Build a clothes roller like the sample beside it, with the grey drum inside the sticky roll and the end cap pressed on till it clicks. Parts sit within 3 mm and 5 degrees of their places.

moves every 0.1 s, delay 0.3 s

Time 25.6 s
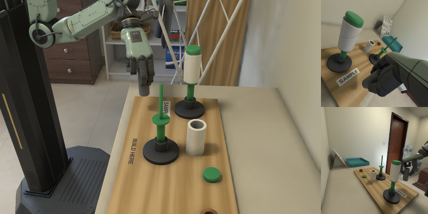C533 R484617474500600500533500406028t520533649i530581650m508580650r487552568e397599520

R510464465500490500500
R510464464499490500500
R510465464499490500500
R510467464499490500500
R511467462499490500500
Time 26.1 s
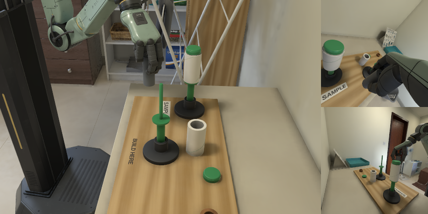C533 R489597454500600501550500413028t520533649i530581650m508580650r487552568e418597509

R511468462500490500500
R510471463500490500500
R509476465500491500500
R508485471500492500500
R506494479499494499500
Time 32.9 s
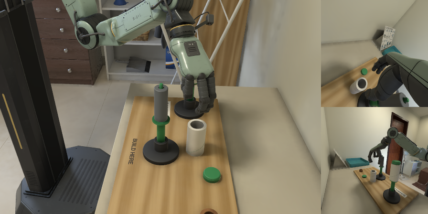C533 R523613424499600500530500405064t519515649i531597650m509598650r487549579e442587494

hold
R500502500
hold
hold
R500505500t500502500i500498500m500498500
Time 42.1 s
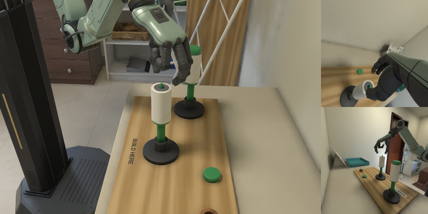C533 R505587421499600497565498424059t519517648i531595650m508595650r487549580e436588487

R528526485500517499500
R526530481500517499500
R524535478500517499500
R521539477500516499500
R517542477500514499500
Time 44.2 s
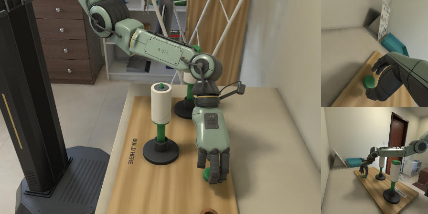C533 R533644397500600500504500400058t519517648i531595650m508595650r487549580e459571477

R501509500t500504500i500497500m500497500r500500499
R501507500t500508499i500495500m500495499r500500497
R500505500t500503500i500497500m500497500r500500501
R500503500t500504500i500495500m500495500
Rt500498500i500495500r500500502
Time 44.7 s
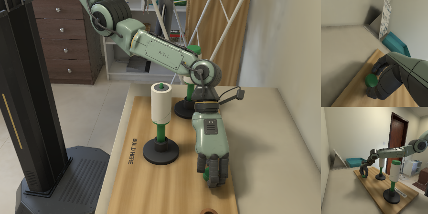C533 R533649397500600500504500400048t520523649i531590650m508590650r487548578e460569476

Ri500495500m500495500
Rt500504500i500499500m500499500
Rt501514498i499497499m500497499r500501497
Rt502521496i499494498m500494498r500500496
Rt502520496i499492498m500492497
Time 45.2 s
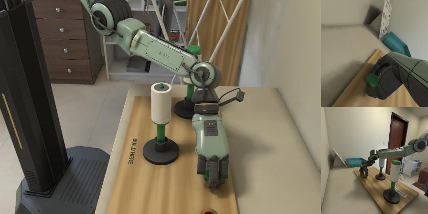C533 R533650397500600500504500400043t519523649i531585650m508585650r487548580e461569476

Rt501519496i499490498m500490497r500500497
Rr500500497
R499496500r500500497
R499489500r500501497
R499477501m500491498r500501497
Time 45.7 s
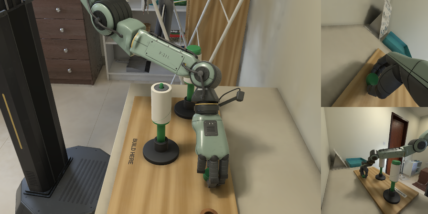C533 R533650397500600500504500400040t520526648i531585650m508586649r487549574e461569476

R499465501500499500500
R497458503500497500500r500501497
R494455504500496500500
R491454506501495501500
R489451508501492501500r500501498
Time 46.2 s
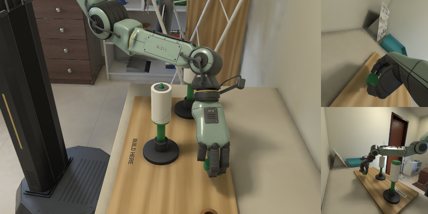C533 R532635398500600500506500400040t519526649i531585650m508586650r487550570e456574479

R487451510500490500500
R484452512500489500500
R481453513501487501500
R478455515501485501500
R476458517501484501500
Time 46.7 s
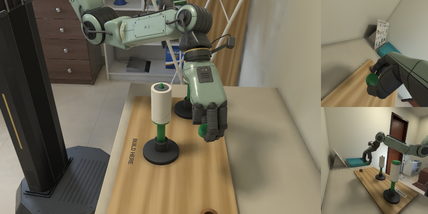C533 R525609403501600499521499402040t519526649i531585650m508586650r487551567e450579482

R474462518501483501500
R473466518501483501500
R474471519501482500500
R474479518501482500500
R474487517501483501500
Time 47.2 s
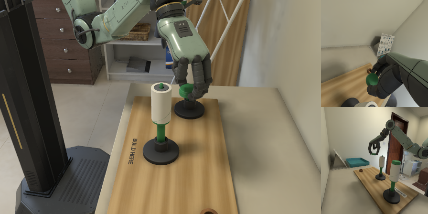C533 R510585413500600499553499415040t519526649i531585650m508585650r487551567e443583482

R478496515501485501500
R484508511501490501500
R491515507501494500500
R497515503501497500500
R499511500
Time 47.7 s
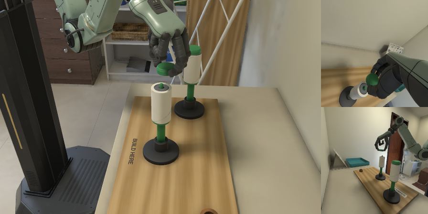C533 R499583421500600499573500431040t519526649i531585650m508585650r487551567e435587483

R500507500
R500504500
R500502500
hold
hold
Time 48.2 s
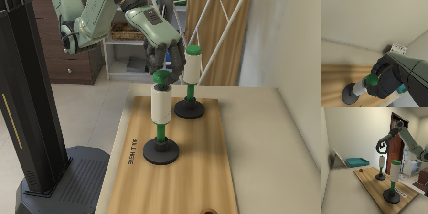C533 R498587422500600500574500433040t519526649i531585650m508585650r487551567e431589485

hold
R499502500500500501500
R499504501501500501500
R499505502501500501500
R499504501501500501500
R500504500
R500504500
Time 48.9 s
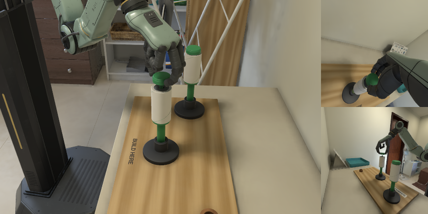C533 R498589422499600501574502433040t519526649i531585650m508585650r487551567e431589486

R500504500
R500503500
R500504500
R500504500
hold
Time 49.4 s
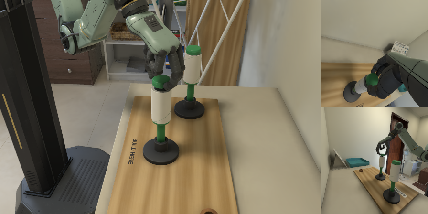C533 R498591422498600502574502433040t519526649i531585650m508585650r487551567e431589487

hold
hold
R500501500t503530492i499486497m499486495r500500501
R500503500t504540486i498481495m499481492
R500505501t504541485
R499506501t504542485i497480495m499480493
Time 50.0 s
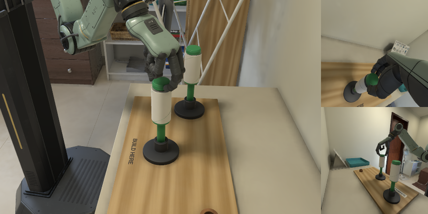C533 R498592422498600502574502433039t519527649i531585650m508585650r487551567e430590487

R500508500t504541485
R500509500
R500511500
R500513500
R500515500
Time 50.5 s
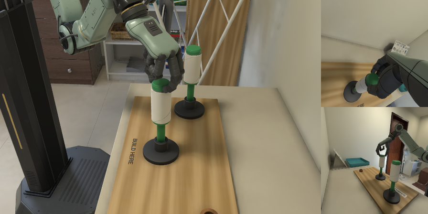C533 R498593422499600501574502433037t520528648i531584650m507585649r487551568e429590488

R500517500
R500517500
R499515501
R502501499500500500500
R502501498
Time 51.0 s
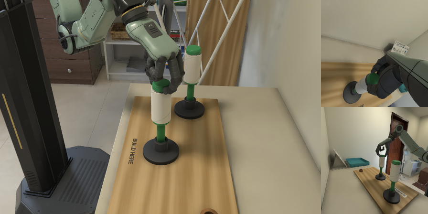C533 R498595422500600500574500433035t521528648i531582649m506584648r487551568e429591489

hold
hold
hold
hold
hold
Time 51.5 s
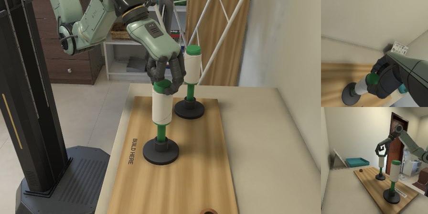C533 R499594421500600499574500433036t521529648i531583650m506584649r487551568e429591489

R500502500t502525494i498488497m501488497
R500501501t500504500i500498500m500498500
Rt500499500i500501500m499500500
R500500500m500501500
R500495500i500501500m500501500
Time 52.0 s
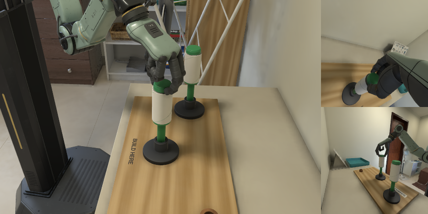C533 R499594421500600499574500433037t521528648i531583650m507584649r487551568e429591489

R500487500t500500499i500501500m500501500
R500475500t500497500i500504500m500504500
R500465500t500492500i499508500m501509500r500498505
R500463500t499489500i499512499m502513500r500497507
R500467500t499489500i500511499m502512500r500498508
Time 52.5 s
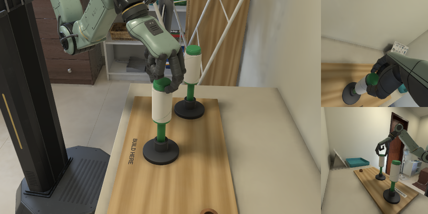C533 R499591421500600500574500433042t521525648i531586650m506587649r487551568e431589486

R501475499t499490500i500510500m501511500r500499506
R500484499t500491500i500509500m500510500r500500504
R500493500t500490500i500509500m500510500r500500503
Rt500490500i500510500m500510500
Rt500489500i500511500m500511500
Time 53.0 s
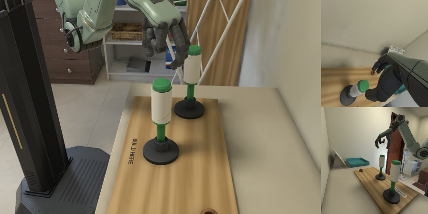C533 R499574421500600500574500433073t519511648i531602650m508604649r487548577e438583478

Rt500489500i500511500m500511500
Rm500507500
Rt500496500m500502500
Rm500499500
Rm500498500
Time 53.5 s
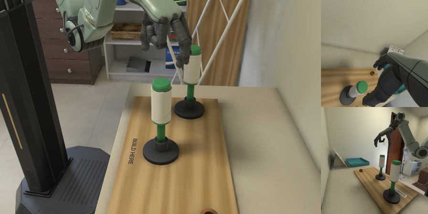C533 R499573421500600500574500433110t519493648i531620650m508622649r487548580e438583477

hold
hold
hold
hold
hold
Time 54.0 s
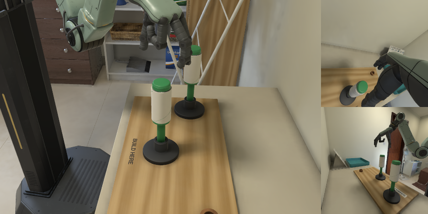C533 R499573421500600500574500433111t519491648i531621650m508621649r487548580e438583478

hold
hold
hold
hold
hold
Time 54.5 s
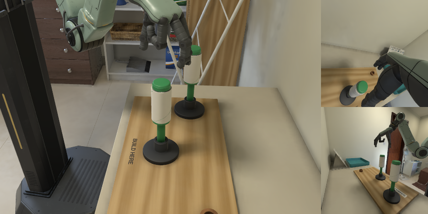C533 R499573421500600500574500433111t519491648i531621650m508621649r487548580e438583478

done
